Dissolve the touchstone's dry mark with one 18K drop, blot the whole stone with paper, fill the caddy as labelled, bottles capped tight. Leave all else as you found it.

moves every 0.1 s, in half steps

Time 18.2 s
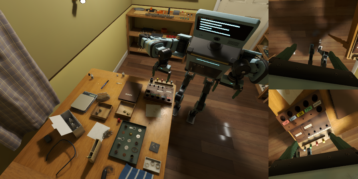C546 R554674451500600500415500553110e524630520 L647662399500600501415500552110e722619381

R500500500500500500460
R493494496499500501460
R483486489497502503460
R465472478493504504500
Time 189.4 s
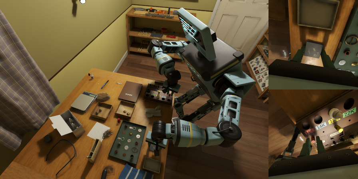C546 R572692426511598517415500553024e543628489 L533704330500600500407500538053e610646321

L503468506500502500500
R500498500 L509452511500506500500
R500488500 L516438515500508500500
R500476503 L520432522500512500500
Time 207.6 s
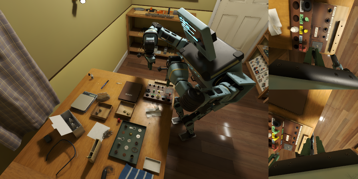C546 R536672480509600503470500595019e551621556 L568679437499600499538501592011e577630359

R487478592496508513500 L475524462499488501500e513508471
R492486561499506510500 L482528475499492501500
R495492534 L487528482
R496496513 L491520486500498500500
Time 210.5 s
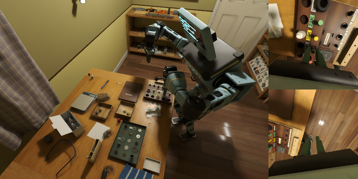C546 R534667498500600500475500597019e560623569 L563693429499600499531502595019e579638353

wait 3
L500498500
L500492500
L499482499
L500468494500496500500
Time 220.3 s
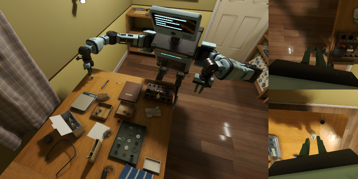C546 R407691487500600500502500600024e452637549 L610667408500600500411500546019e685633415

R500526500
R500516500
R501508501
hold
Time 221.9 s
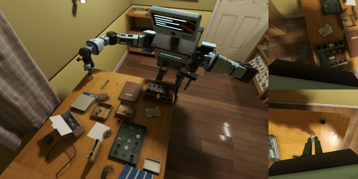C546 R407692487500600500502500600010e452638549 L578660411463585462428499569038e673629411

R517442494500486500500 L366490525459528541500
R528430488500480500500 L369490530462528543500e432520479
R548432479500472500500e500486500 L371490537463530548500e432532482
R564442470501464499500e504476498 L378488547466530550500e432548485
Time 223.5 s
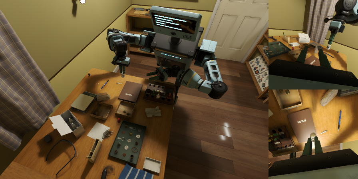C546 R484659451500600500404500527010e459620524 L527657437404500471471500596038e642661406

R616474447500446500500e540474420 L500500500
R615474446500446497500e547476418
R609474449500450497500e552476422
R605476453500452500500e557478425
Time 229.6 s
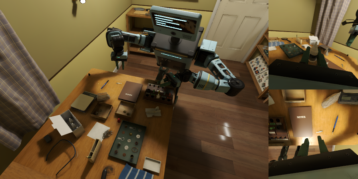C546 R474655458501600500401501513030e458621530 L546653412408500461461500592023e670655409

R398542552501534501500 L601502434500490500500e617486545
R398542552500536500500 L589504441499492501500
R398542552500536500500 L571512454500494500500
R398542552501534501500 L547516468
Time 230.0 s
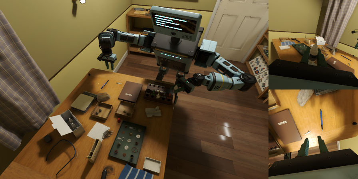C546 R453664469501600500408501539030e454629543 L565655400410500456456500590023e692654418

R398542552501534501500e496522548 L526514481500496500500
R398544552500536503500e497520541 L510510493
R398540552499536501500e498518534
R400542554500534500500
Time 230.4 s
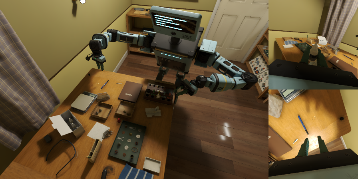C546 R430673481501600500421501562030e453633552 L568657397411500454454500589023e695655421

R400542551500534500500
R402542551500534503500
R404542549500532503500
R418542543501528501500
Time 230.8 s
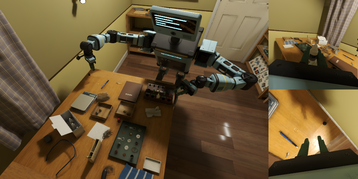C546 R409683492501600500440500580030e453637554 L568657397411500454454500589023e695655421

R439542530500522500500
R457542520499516501500
R471540514500510503500e497506494 L501500499
R480532509500508503500e498502496
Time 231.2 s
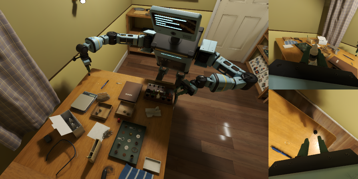C546 R399691497501600500450501587030e452640552 L568657397411500454454500589023e695655421

R487520505
R493512502500502500500
R497506500
hold
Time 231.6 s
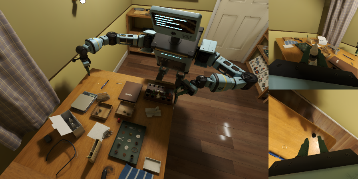C546 R397695498500600500453500588030e452640551 L568657397411500454454500589023e695655421

hold
hold
R501502501
R501506501
R500510503
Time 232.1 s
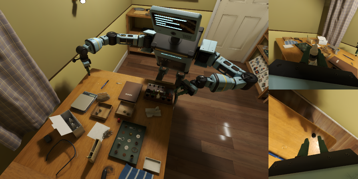C546 R397696499500600500453500588030e452640552 L569657397411500454454500589023e695655421

R500510503
R500510503
R499510501
R499510501
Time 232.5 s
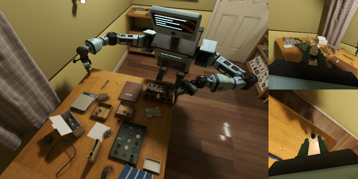C546 R397698499500600500453500588030e452641552 L569657397411500454454500589023e695655421

R500510500
R500510500
R500510500
R500510500
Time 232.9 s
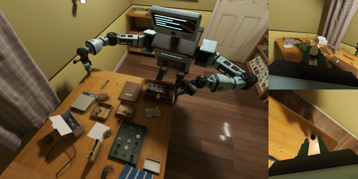C546 R397700499500600500453500588030e452642552 L569657397411500454454500589023e695655421

R500512500
R500512500
R500510500
R500510500
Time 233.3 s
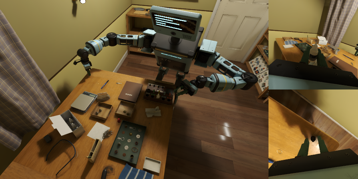C546 R397702499500600500453500588030e452643552 L568657397411500454454500589023e695655421

R500510500
R500508500
R500506500
R500506500
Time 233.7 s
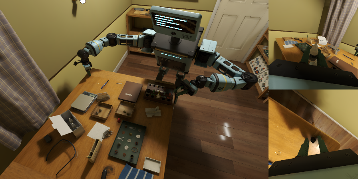C546 R397704499500600500453500588030e452643552 L568657397411500454454500589023e695655421

R500506500
R500506500
R500506500
R500500500
hold
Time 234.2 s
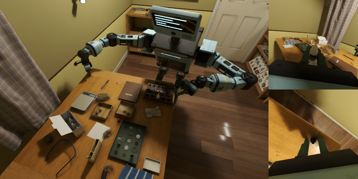C546 R397705499500600500453500588030e452643552 L569657397411500454454500589023e695655421

hold
hold
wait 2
R500498500500500500481 L493492504500502500500
L482486513
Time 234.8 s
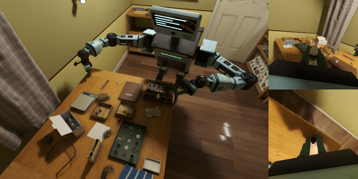C546 R397705499500600500453500588016e452643552 L567656398411500455455500589023e695654420

R500498500 L454484531500504500500
R500498500 L428486547500508500500
L407492561500508500500e400506449
R500498500500500500494 L397498568500508500500e383504449
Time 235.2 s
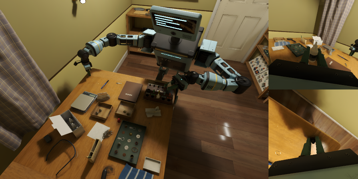C546 R397704499500600500453500588016e452643552 L551654409408500460460500592023e680655412

R500492500 L392500571500510500500e370510460
R501482499 L393500569500510500500e369514472
R507462496500496500500 L393500572500510500500e367512484
R514446494500492500500 L397502571500510500500e373510495
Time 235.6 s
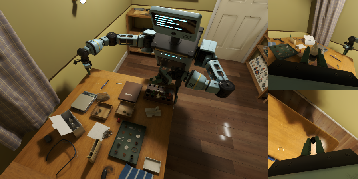C546 R398698499500600500451500587016e452642552 L528654425406500467467500594023e651658406

R525434488500486500500 L412508560500508500500e394510504
R536430482500482500500 L432514546500506500500e420512509
R556434470501478499500 L460516528500504500500
R574444460501474499500 L482514513
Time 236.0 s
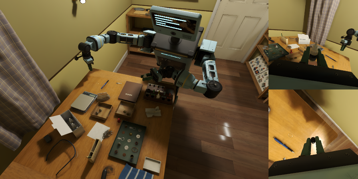C546 R407684494500600500439500579016e452638555 L515656433405500470470500595023e633660407

R588450451500470500500 L494508503
R595458449500468500500
R600460446500468497500e501482484
R602460445500468497500e501478476
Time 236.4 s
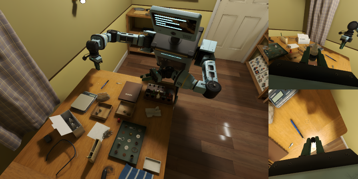C546 R428675482500600500422500562016e453635554 L515657434405500470470500595023e632661407

R600460446501468499500e502478472
R602460445501468499500e502480460
R600460446500468497500e503478456
R602460445499468499500e506474450
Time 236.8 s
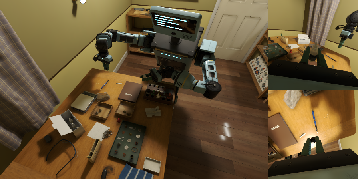C546 R447667472500600500410500544016e453631546 L515657433405500470470500595023e633661407

R600460446500468500500e510468443
R600460446501468499500e514466439
R600458446500468497500
R600460446499468499500
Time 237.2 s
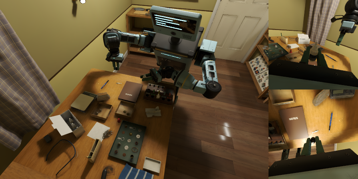C546 R472657459500600500402500519016e456624533 L515657433405500470470500595023e633661407

R600460446500468500500
R600460446500468500500e535464426
R600458446500468500500e542460427
R600460446500468500500e548464427
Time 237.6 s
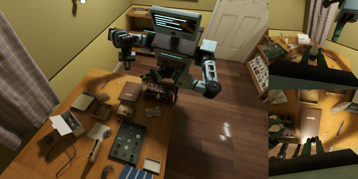C546 R490649449500600500400500498016e463616517 L515657433405500470470500595023e633661407

R600464446499468499500e552470425
R599468448499472499500e556474429
R593478451500478500500e558480433
R587490455500482500500e555488439
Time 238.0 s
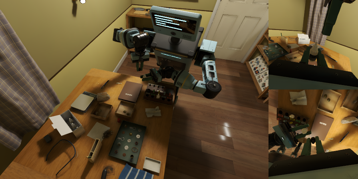C546 R514642436500600500403500475016e476610501 L515657433405500470470500595023e633661407

R566498466499488499500e541492456
R539500479499494499500
R517500491
hold
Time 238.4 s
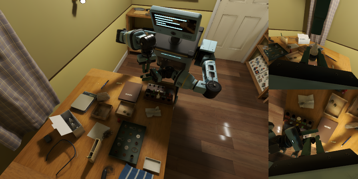C546 R522642432500600500404500471016e482609494 L515657433405500470470500595023e633661407

hold
hold
R497508503 L500500500500500500505
R495516509
R495520511 L500500500
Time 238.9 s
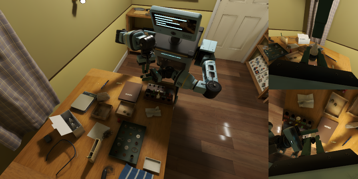C546 R521644433500600500404500471016e481610495 L515657433405500470470500595022e633661407

R496522510
R499522504
R499518501
R500514500
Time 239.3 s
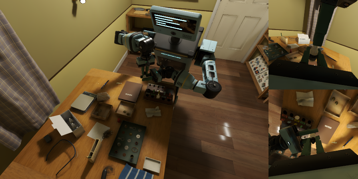C546 R521648434500600500404500471016e479612495 L515657433405500470470500595022e633661407

R500510500500494500500
R500506500500470500500
R500502500500446500500e499506499
R500502500501434501500
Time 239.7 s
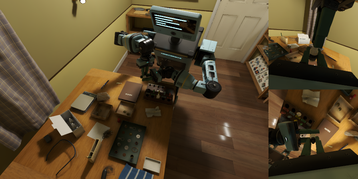C546 R521649434500600500416500446016e478614495 L515657433405500470470500595022e633661407

R500500500501432501500
R500500500500432500500
R499502501500432500500e497510497
R497502500500430500500
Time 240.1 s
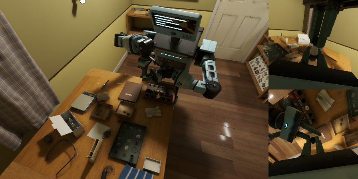C546 R520649435500600500453500412016e478616494 L515657433405500470470500595022e633661407

R499502499500432500500
R500502497500432500500e501498499
R501502496500432500500e503484506
R503500497500432500500
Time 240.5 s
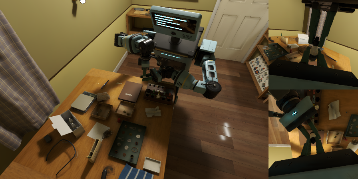C546 R520649434500600500503500400016e478616494 L515657433405500470470500595022e633661407

R503502500500432500500
R501502501500432500500
R500502503501430501500e501494501
R500500503501430501500e502484507
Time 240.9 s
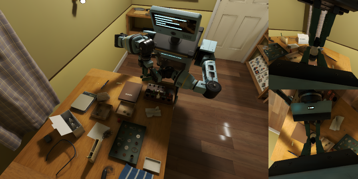C546 R521649434500600500546500411016e478617493 L515657433405500470470500595022e633661407

R499500501500432500500
R497500500499434499500
R496500499500432500500e498510496
R497500497501432501500e504494498
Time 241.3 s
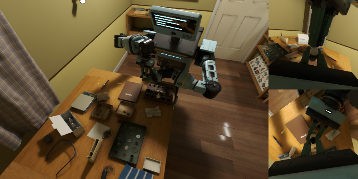C546 R520649434500600500587500451016e478618493 L515657433405500470470500595022e632661407

R500500494501432501500e506486503
R501500496500432500500
R503498497499432499500
R501500501499432499500e499504499
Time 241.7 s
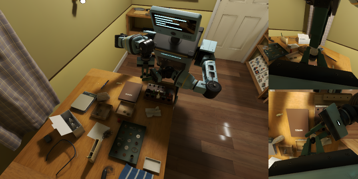C546 R521649434500600500600500500016e478618493 L515657433405500470470500595022e633661407

R500500503500436500500
R499498501500460500500
hold
hold
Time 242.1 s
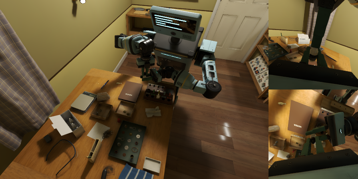C546 R521649434500600500597500524016e478618493 L515657433405500470470500595022e633661407

R500500500
R500500500500508500500
R500504500499546501500
R500506500499588501500e499488507
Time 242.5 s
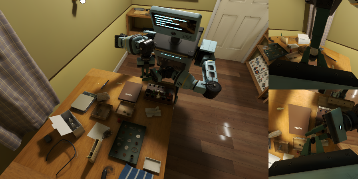C546 R521650434500600500600500501016e478618493 L515657433405500470470500595022e633661407

R500504500500610500500
R499502501500612500500e502484507
R497502500500612500500
R497500500499614501500e505476510
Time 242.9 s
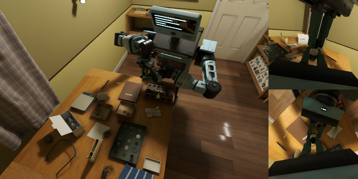C546 R521651434501600500567499426016e478615495 L515657433405500470470500595022e633661407

R499498501499612501500
R499498501500612500500e506476508
R499500501501612501500
R500500500501612501500e510474507
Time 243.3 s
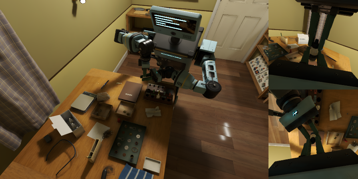C546 R521651434500600500489500401016e479610497 L515657433404500470470500596022e632661407

R500500500499612501500
R500498500499614501500
R499500501500612500500e510474510
R499500501500612500500
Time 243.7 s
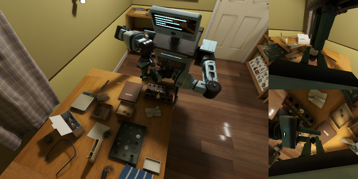C546 R521651434501600500418501442016e481605499 L515657433404500470470500596022e633661407

R500498500499612501500
R500500500500612503500e514474508 L503500500500500500500
R500500500500614500500
R500500500499614501500e517468511
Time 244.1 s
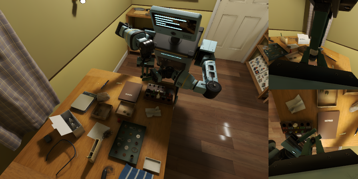C546 R521651434501600500402501522016e483600501 L515657433404500471471500596022e633661407

R499500501499614501500 L500500500
R500500500499614501500e521470509
R499500499501614501500
R499498499500612500500
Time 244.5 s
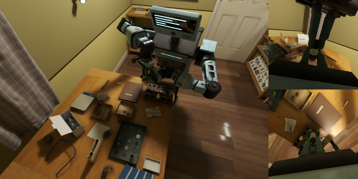C546 R521651434500600500452500588016e487594503 L515657433404500470470500596022e633661407

R499500499500612500500e510488504
R500500500499614501500e506494500
R499500499499614501500e501500499
R499500499500606500500e501500499
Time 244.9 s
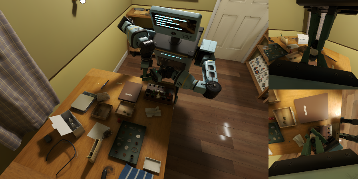C546 R521651434500600500533500594016e488592503 L515657433404500470470500596022e633661407

R499500499500568500500
hold
hold
hold
R500500500500500500511 L501502501500500500490
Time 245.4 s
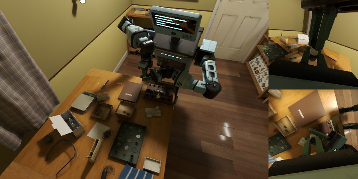C546 R521651434501600500551500586016e489592503 L515657433405500470470500595022e633661407

hold
hold
hold
R500500500500474500500e483524489
